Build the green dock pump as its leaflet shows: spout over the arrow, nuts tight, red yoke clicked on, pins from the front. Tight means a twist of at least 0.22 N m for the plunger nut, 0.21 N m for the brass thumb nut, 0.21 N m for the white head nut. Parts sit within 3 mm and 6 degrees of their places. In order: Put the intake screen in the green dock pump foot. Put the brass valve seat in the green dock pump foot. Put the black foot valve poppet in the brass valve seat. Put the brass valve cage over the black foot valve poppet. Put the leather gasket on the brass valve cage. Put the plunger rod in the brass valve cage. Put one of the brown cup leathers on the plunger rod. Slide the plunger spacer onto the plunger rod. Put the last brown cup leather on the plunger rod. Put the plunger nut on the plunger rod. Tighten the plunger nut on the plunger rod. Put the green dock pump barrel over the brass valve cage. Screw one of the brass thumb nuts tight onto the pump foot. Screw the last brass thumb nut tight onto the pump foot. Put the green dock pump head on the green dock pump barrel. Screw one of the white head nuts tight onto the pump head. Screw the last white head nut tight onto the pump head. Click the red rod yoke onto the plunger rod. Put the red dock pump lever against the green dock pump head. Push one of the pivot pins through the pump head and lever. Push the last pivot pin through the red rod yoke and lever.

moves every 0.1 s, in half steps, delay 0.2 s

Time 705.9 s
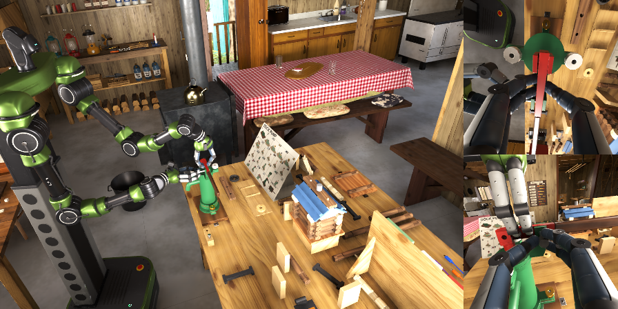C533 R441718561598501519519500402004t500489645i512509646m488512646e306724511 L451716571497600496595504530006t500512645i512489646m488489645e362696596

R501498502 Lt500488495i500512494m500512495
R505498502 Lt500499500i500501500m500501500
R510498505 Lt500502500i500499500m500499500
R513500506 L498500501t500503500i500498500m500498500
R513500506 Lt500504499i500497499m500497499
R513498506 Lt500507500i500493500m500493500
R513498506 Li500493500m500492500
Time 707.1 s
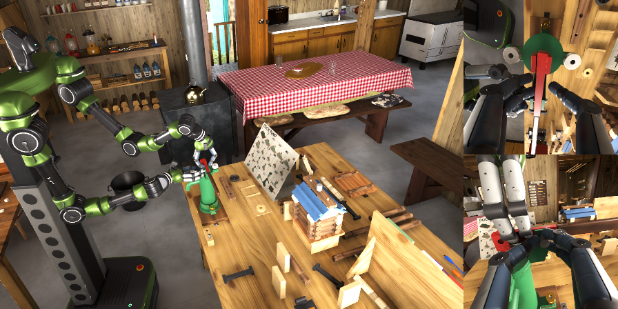C533 R445718562598501519519500402003t500491644i512510647m488513646e310724513 L451715572497600496595504530022t500521645i512479646m488485644e362696596

Lm500485504
Lm500485504
Lm500486503
Lm500486503
hold
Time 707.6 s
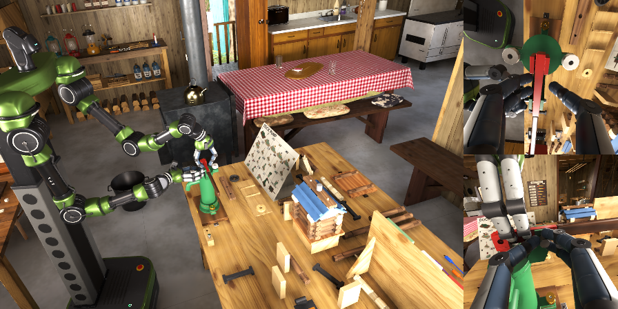C533 R445718562598501519519500402003t500491645i512510647m488513646e310724513 L451715572497600496595504530025t500522645i512479646m488480646e363695597

Rt500508497i500494498m500489496 L494498496m500486503
Rt500503499i500498499m500496498 L494482496
Rt500499500i500501500m500501500 L494460496
Rt500498500i500502500m500502500 L496440495m500487503
Rt500497500i500503500m500503500 L497430497
R498498501t500496500i500504500m500503500 L497432499m500505499
Rt500488500i500513500m500511500 L496440501m500511498
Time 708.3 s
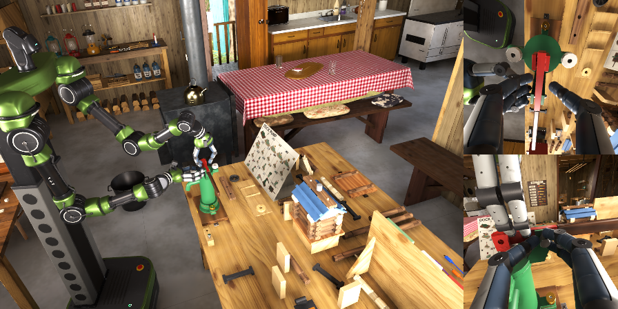C533 R445718562598501519519500402007t500489645i512511647m488515647e310724513 L451711572497600496595504530031t500522645i512479646m488469649e364694596

Rt500488500m500509500 L496458501
Rt500492500i500508500m500504500 Lm500507498
hold
Rm500499500
hold
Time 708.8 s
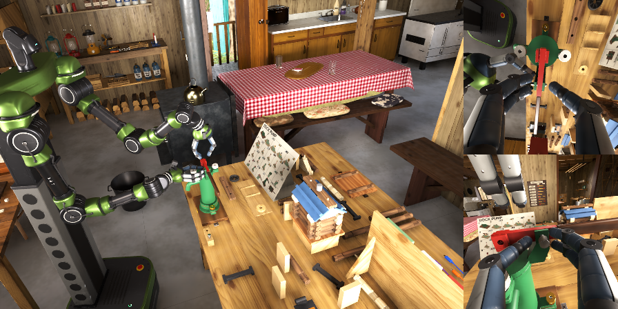C533 R445718562598501519519500402030t500477645i512523647m488524647e310724513 L451701572497600496595504530027t500522645i512479646m488477647e367690595

hold
R481498494
R465498487
R466500477
R477500466
R494500462
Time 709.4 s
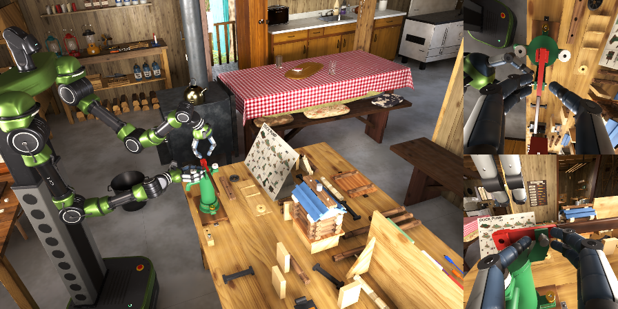C533 R444718561598501519519500402030t500476645i512523647m488523647e308724512 L451700572497600496595504530026t500522645i512479646m488479646e367690595

R505500462
R514500475
R517500487
R516498498
R514498503
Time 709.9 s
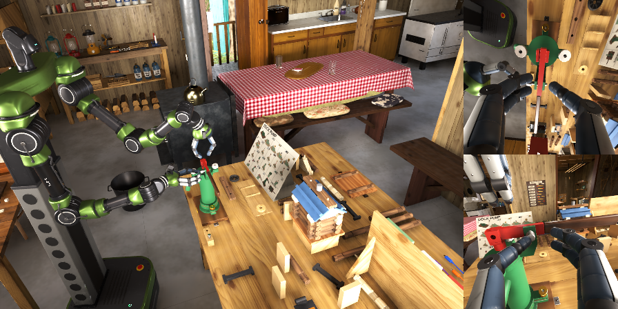C533 R442719555598501519519500402030t500476645i512523647m488523647e306724511 L451700572497600496595504530026t500522645i512479646m488479646e367690595

R510498505
R510498505t500499501
hold
R511498502
Rt500497502
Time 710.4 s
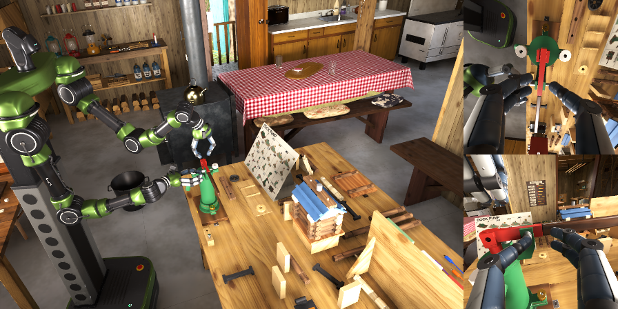C533 R444719555598501520520500402029t500477644i512523647m488523647e308724511 L451700572497600496595504530026t500522645i512479646m488479646e367690595

hold
Rt500496502
hold
R507498502t500492502i500503500m500503500 L498500507
R485498495t500491502 L487502535498494501500
R459498488t500491502 L473502570496490500500
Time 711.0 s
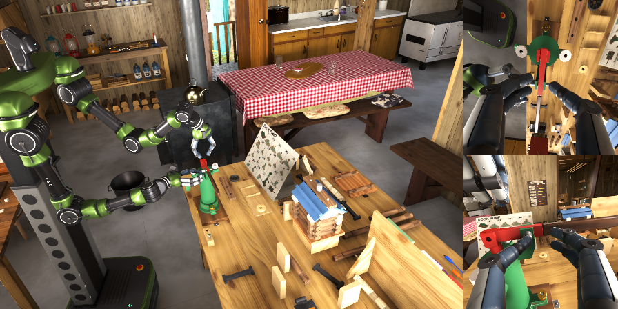C533 R444719555598501521521500402028t500478645i512523647m488523647e308724511 L451700572497600496595504530026t500522645i512479646m488479646e367690595

R434498484497502499500t500492502 L452504612493484498500
R418498479492500496500t500500499 L433502640493480494500
R423500482473492484500t500503499 L420500658495478491500
R439504486449482472500t500504499 L416502664498478488500
R461510493426470457500 L417502666500478487500
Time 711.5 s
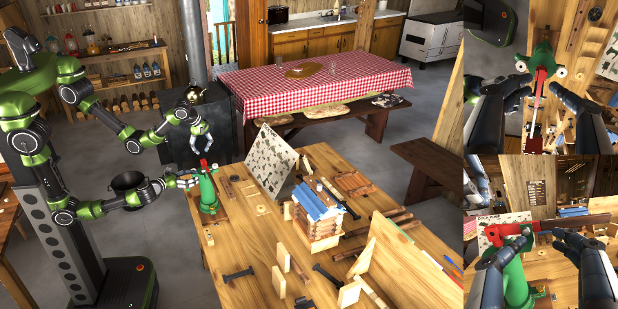C533 R438719552598501520520499402040t500469647i512526647m488526647e300724510 L446701585498600493593504537026t500522645i512479646m488479646e363696602

R480516497410462448500 L417504667503476484500
R493524498402454443500 L417504667504476483500
R502528499397452442500 L415502666506474481500
R509534495397448442500 L414500664505474479500
R514540493396446445500 L414500660505472479500
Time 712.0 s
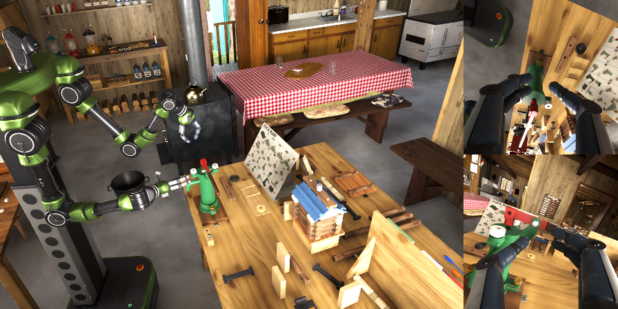C533 R429720551591489540529450419036t500473646i512526647m488526647e297724510 L430702617509599492586496550026t500522645i512479646m488479646e350709617

R523548483397444447500 L421500649504474482500
R531554475396442451500 L430502633504476482500
R541560466398438455500 L441502612501478485500
R547564459397436457500 L452502588501482487500
R548566450396434462500 L469500559
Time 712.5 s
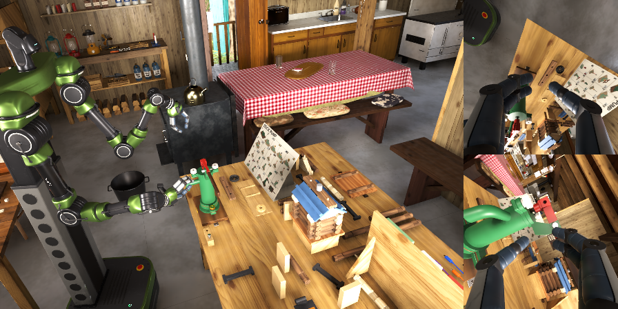C533 R432729550566498575518403481036t500473646i512526647m488526647e313723509 L415702647524597497575483564026t500522645i512479646m488479646e335717627

R549568443396432466500
R551568436395430471500 L492498512
R551566432395426475500 L494498502500498500500
R549564431397424481500
R546560429396422485500
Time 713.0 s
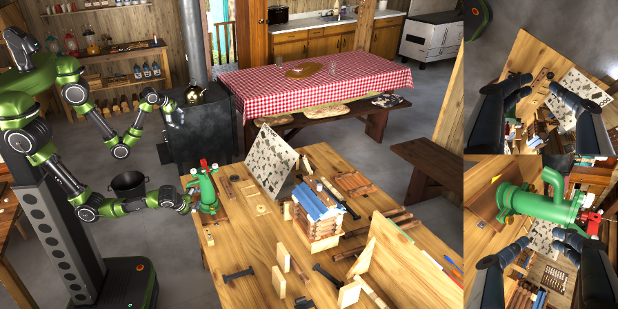C533 R441743541534541584485414548036t500473646i512526647m488526647e334718508 L409702659529596500569479570026t500522645i512479646m488479646e329719630

R543556431400420488500
R538550437403420491500
R533542445411424497500
R528534455421432500500
R523526464434442501500
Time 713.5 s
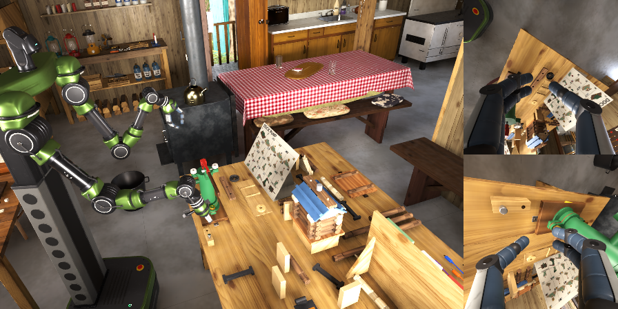C533 R450756527504587550443461572036t500473646i512526647m488526647e351709511 L409702659529596500568479570026t500522645i512479646m488479646e329719630

R517520472449454500500
R509512484466468500500
hold
hold
R497500499497498499500
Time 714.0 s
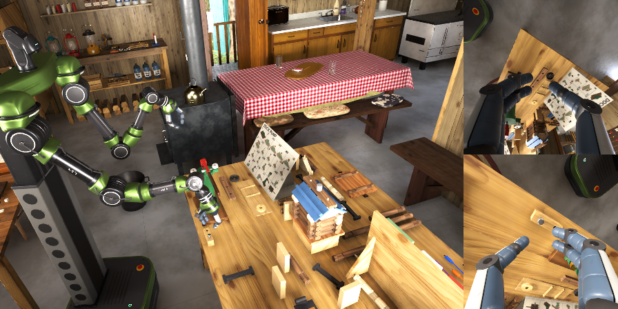C533 R455762518492599506417490555036t500473646i512526647m488526647e358704516 L409702659529596500568479570026t500522645i512479646m488479646e329719630

hold
hold
hold
hold
L499500498
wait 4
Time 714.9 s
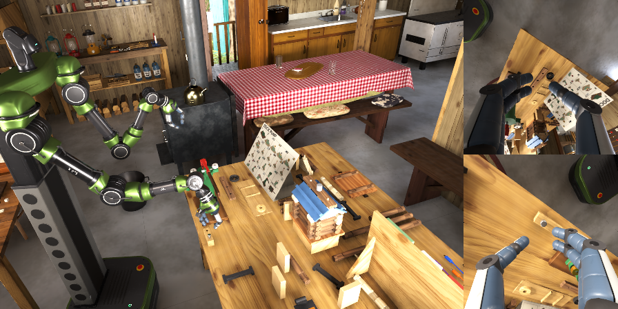C533 R455762518493600504416492554036t500473646i512526647m488526647e358705516 L409702659529596500568479570026t500522645i512479646m488479646e329719630

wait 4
R499500496
hold
hold
R497498499
hold
hold
hold
R494524500
R488550502
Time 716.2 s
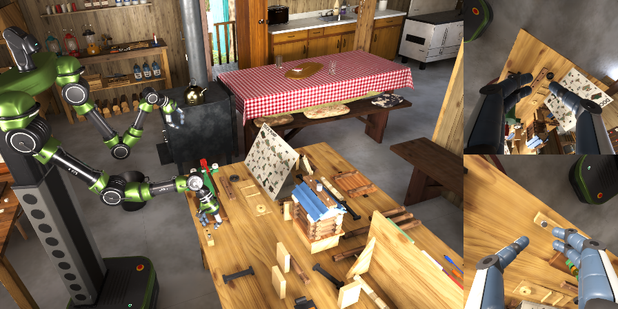C533 R455763518493600504416492554036t500473646i512526647m488526647e358705516 L409702659529596500568479570026t500522645i512479646m488479646e328719630

R484570504
R484572504
R486566503
R488558502
R492548501
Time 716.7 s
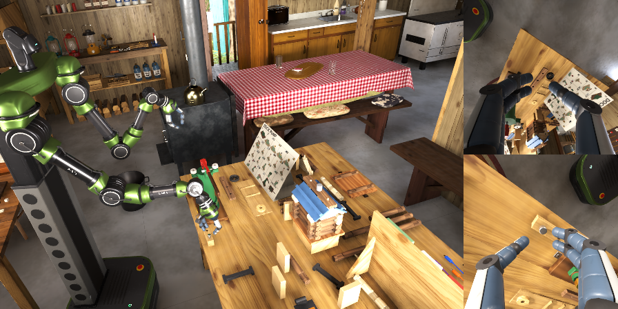C533 R453773519492600504416491554036t500473646i512526647m488526647e357705516 L409702659529596500568479570026t500522645i512479646m488479646e328719630

R494538502
R496524501
hold
R497504499
hold
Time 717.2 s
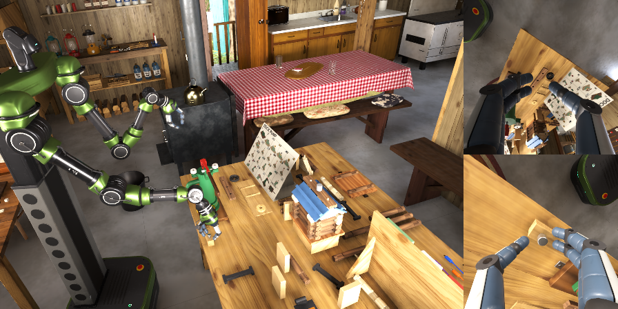C533 R452781519492600504416491554036t500473646i512526647m488526647e357705517 L409702659529596500568479570026t500522645i512479646m488479646e328719630

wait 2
R497498499500498500500t500505500i500495500m500496500
Rt500506500m500495500
Rt500506500i500495500m500495500
Rt500506500i500495500m500495500
Rt500506500i500495500m500495500
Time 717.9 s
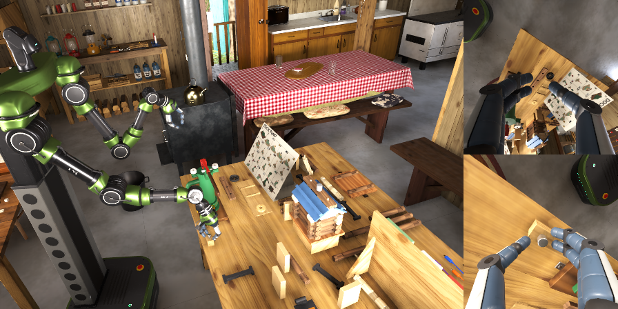C533 R452782519493600504416491553030t500476646i512523647m488523647e357705516 L409702659529596500568479570026t500522645i512479646m488479646e328719630

Rt500501500i500495500m500495500
Ri500495500m500495500
Ri500495500m500495500
Ri500495500m500495500
Ri500494500m500495500
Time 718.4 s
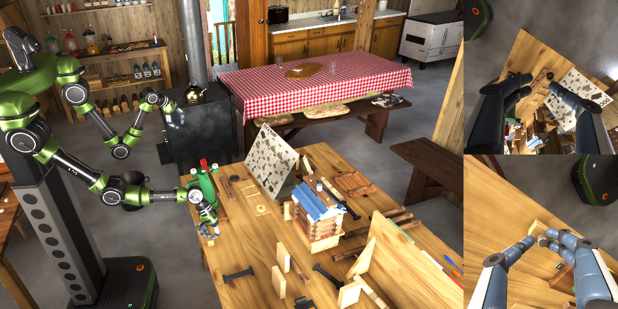C533 R452782519493600504416491553018t500481646i512516647m488516647e357705516 L409702659529596500568479570026t500522645i512479646m488479646e328719630

Ri500494500m500495500
Ri500494500m500495500
Ri500494500m500499500
Rt500504499i500498499m500498499
Rt500508497i500496497m500495497
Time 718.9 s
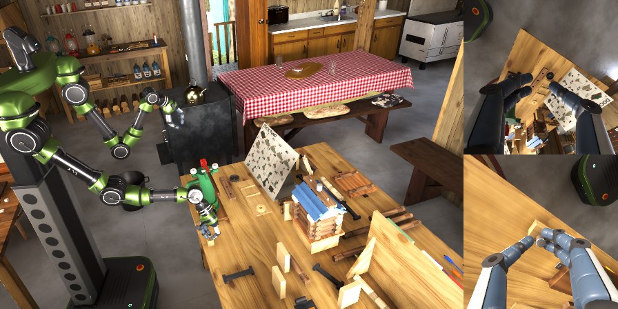C533 R452782519493600504416491553012t500480646i512509647m488510647e357705516 L409702659529596500568479570026t500522645i512479646m488479646e328719630

Rt500512495i500493495m500492496
hold
Rt500508497i500493497m500492497
hold
hold
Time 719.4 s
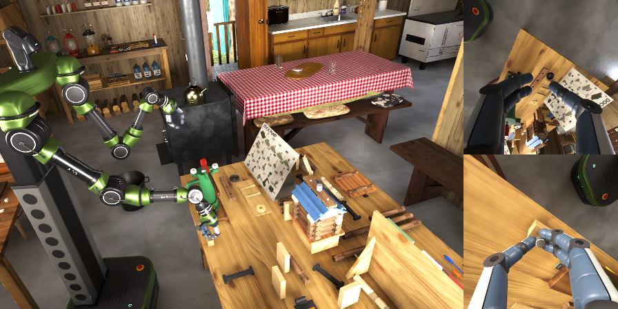C533 R452782519492600504416491553005t500485644i512507645m488509646e357705516 L409702659529596500568479570026t500522645i512479646m488479646e328719630

R497478499t500508497
R497456499502502499500i500493497m500491496
R498426501t500509497
R494408502506506498500
R486404507524524495500
R475408514548548491500
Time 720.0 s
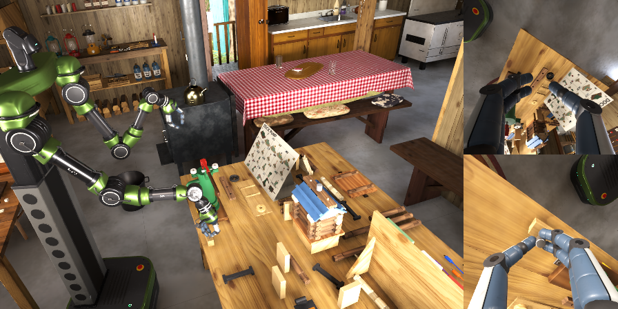C533 R452777519493600505416491553005t500485644i512506646m488508646e356706516 L409702659529596500568479570026t500522645i512479646m488479646e328719630

R463418520570568489500
R455426528583580488500
R451432533593586491500
R449436540596588494500
R450440544600586499500 L497498499
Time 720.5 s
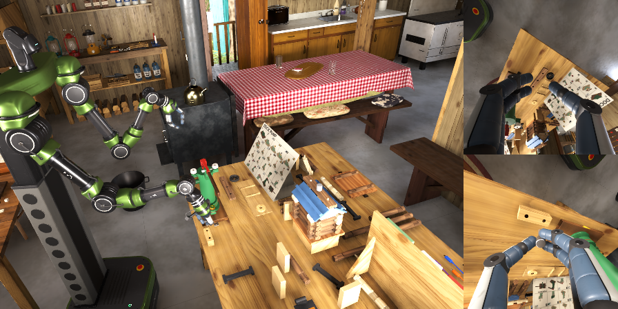C533 R448760523505594535434477572005t500486644i512506646m488508646e347712512 L409702659529596500568479570026t500522645i512479646m488479646e328719630

R450442549601584503500
R454446547603582507500
R456448548604580510500
R460450547604576517500
R464452546606574520500
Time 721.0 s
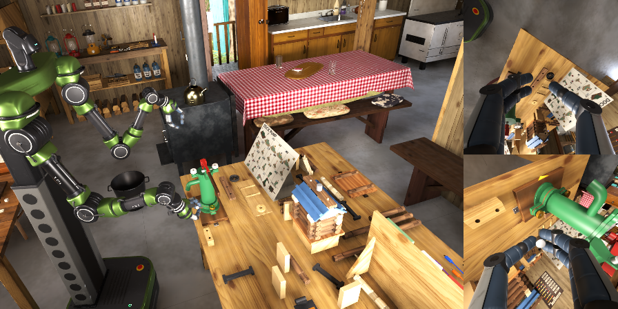C533 R440747532540556573476430567005t500486644i512506646m488508646e328720508 L409702659529596500568479570026t500522645i512479646m488479646e329719630

R468454546607570524500
R470456545610566527500
R471456549613562533500
R472458551614556537500
R474458557615548540500
